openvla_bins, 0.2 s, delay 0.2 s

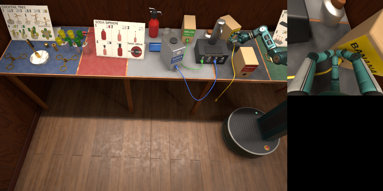R 776 -501 1575, -47 -17 87, 69 -69 23, 7, tips 0 -13 152, 9 5 152, -11 6 153. Base. Camera 2069, -1 -49 -87

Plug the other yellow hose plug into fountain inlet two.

125 127 129 128 128 128 35 128 128 128 129 128 128 128 128 128 128 128 128
